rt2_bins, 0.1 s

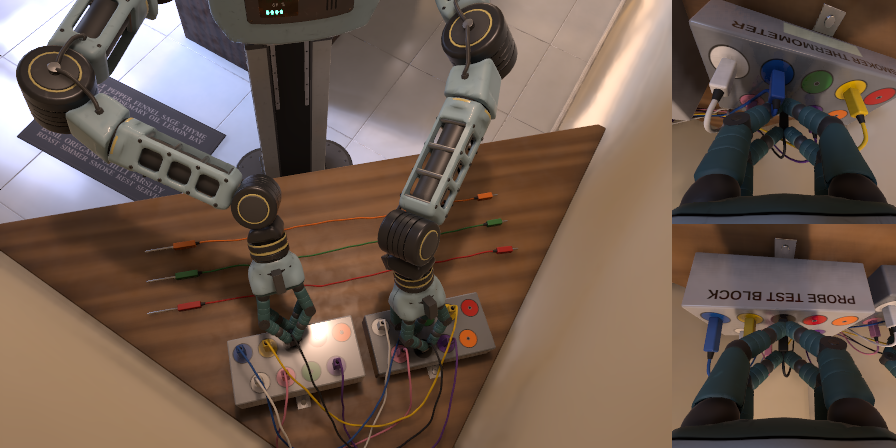R 638 -122 114, 71 7 -70, -9 100 0, 0, tips 19 -3 131, 19 6 132, -19 7 130, -19 -8 131. L 687 93 84, 47 13 -87, -26 97 0, 0, tips 19 4 131, 19 -5 133, -19 -8 131, -19 8 131. Base. Camera 819 -126 906, -40 13 -91, 22 98 5

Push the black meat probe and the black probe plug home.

0 128 128 129 128 128 128 255 128 127 128 128 129 129 128 129 129 128 127 129 128 128 129 128 128 128 255 128 128 128 128 127 129 128 128 129 128 129 129 128 128 128
